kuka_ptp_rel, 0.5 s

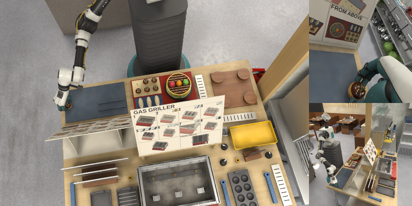R joints 8 50 63 30 -47 33, 406 -681 28, 0 0 -100, 71 -70 0, 30, tips 15 23 124, 24 68 125, 6 67 125, -10 40 65, -21 39 59. Torso joints 413. Base. Camera 1127 -327 1538, -36 9 -93, 28 96 -2

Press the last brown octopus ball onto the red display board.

PTP_REL {A1 -4.62, A2 6.48, A3 8.85, A4 3.95, A5 -4.62, A6 5.28}
GRIP(14.3)
SET_thumb({thumb_x -0.7, thumb_y 4.3, thumb_z -1.1})
SET_index({index_x -0.2, index_y -3.2, index_z -1.1})
SET_middle({middle_x 0.0, middle_y -3.6, middle_z -0.7})
SET_ring({ring_x 0.0, ring_y -0.5, ring_z -2.8})
SET_little({little_x 1.1, little_y 1.1, little_z -2.8})
